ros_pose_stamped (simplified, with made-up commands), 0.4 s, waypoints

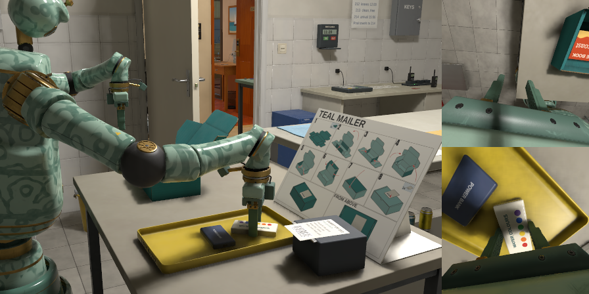R 548 -435 17, 0 0 -100, 64 77 0, 52. L 404 250 162, -1 1 -100, -17 -98 0, 46. Base. Camera 13 -1315 478, 44 87 -25, 89 -45 0
right_pose: {position: {x: 0.5482, y: -0.4355, z: 0.0173}, orientation: {x: -0.338, y: -0.941, z: -0.002, w: 0.001}}
right_gripper: {position: 0.0516}
left_pose: {position: {x: 0.4042, y: 0.2500, z: 0.1621}, orientation: {x: -0.996, y: 0.087, z: 0.004, w: 0.003}}
left_gripper: {position: 0.0461}
base: {forward: 0.0000, left: 0.0000, turn_left: 0.000}

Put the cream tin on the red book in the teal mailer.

right_pose: {position: {x: 0.5452, y: -0.4302, z: 0.0603}, orientation: {x: -0.350, y: -0.937, z: -0.002, w: 0.002}}
right_gripper: {position: 0.0487}
left_pose: {position: {x: 0.4044, y: 0.2498, z: 0.1620}, orientation: {x: -0.996, y: 0.087, z: 0.004, w: 0.003}}
base: {forward: 0.0000, left: -0.0001, turn_left: 0.000}
